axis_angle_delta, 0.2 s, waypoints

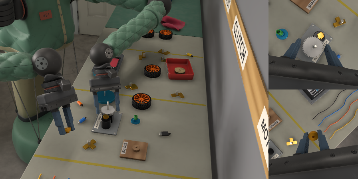R 842 -518 990, 52 -18 -84, -2 -98 20, 24. L 796 -283 898, 45 -33 -83, -59 -81 0, 66. Camera 1422 -959 1646, -49 65 -58, 78 62 4

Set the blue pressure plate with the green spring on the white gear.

right position: 0.0 0.0 0.0; gripper: 2.0
left position: 0.1 0.0 1.3; rotation: -0.73 -0.69 0.06 0.1
